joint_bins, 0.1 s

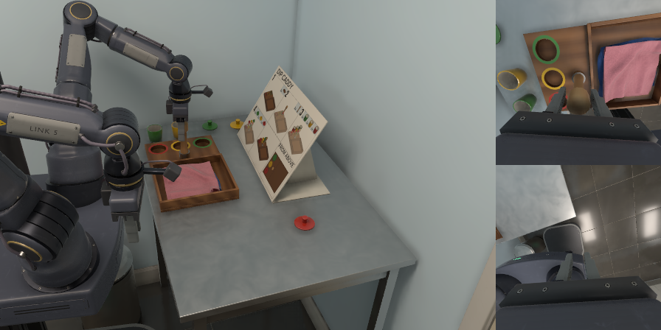R joints 25 -23 29 130 -9 71 10, 235 -228 272, 0 0 -100, -8 -100 0, 22. L joints 83 37 72 112 -62 68 -168, 354 405 119, -3 0 -100, -7 -100 0, 48. Torso joints 574. Base. Camera 325 -945 900, 15 81 -56, 99 -17 2

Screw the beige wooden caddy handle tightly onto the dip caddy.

128 128 128 128 128 128 128 51 126 123 123 128 133 123 159 111 128 128 128 128
